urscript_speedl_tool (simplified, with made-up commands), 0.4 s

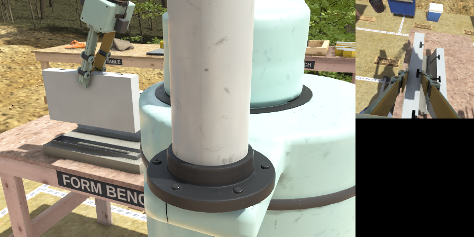R -267 211 991, -39 90 18, 43 1 90, 40. Base. Camera 1185, -1 33 94, 100 3 0

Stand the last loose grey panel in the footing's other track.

speedl(in_tool([-0.038, 0.000, 0.082, 0.00, 0.00, 0.00]), a=5)
rq_move(199)
set_base([0.000, 0.000, 0.000])
